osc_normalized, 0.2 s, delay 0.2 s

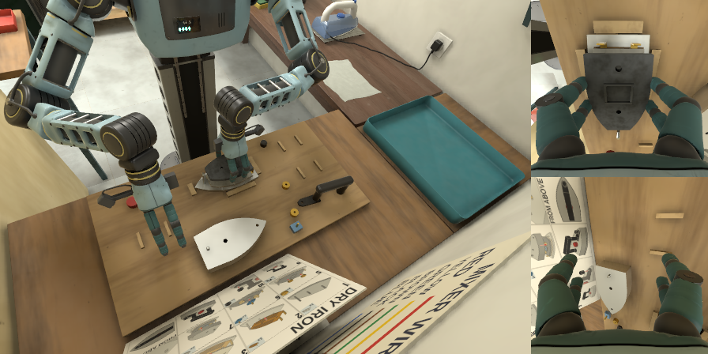R 535 -269 934, 43 -3 -90, -90 -2 -43, 112, tips 19 -64 131, 19 64 131, -19 64 131, -19 -64 131. L 406 -47 878, 0 -1 -100, 100 0 0, 76, tips 19 45 131, 19 -48 131, -19 -47 131, -19 45 131. Base. Camera 803 -249 1507, -42 36 -83, 49 86 13

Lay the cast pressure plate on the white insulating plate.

[0.000, 0.000, 0.000, 0.000, 0.000, 0.000, -0.99, 0.000, 0.000, 0.000, 0.000, 0.000, 0.000, 0.000, 0.000, 0.000, 0.000, 0.000, 0.000, -0.003, 0.004, -0.028, -0.004, 0.001, 0.000, -0.10, 0.000, 0.000, 0.000, 0.000, 0.000, 0.000, 0.000, 0.000, 0.000, 0.000, 0.000, 0.000, 0.000, 0.000, 0.000]
